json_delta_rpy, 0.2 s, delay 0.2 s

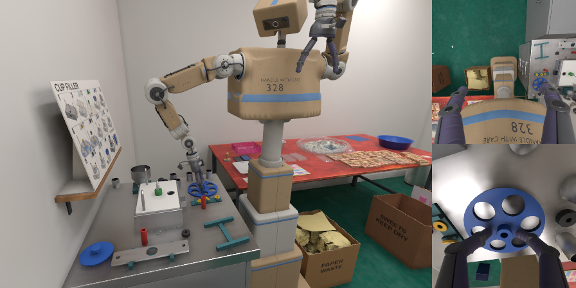R 5 -374 895, 6 25 -97, -96 27 1, 41, tips 0 -29 146, 0 29 146. L 283 -15 1440, 0 0 -100, 0 -100 0, 126, tips 0 75 146, 0 -74 147. Base. Camera 941 -549 1409, -92 24 -30, 25 97 0

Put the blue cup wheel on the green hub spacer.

{"right": {"grip": 0.22, "thumb": {"thumb_x": 0.0, "thumb_y": 2.6, "thumb_z": 0.0}, "index": {"index_x": 0.0, "index_y": -3.0, "index_z": 0.0}}}
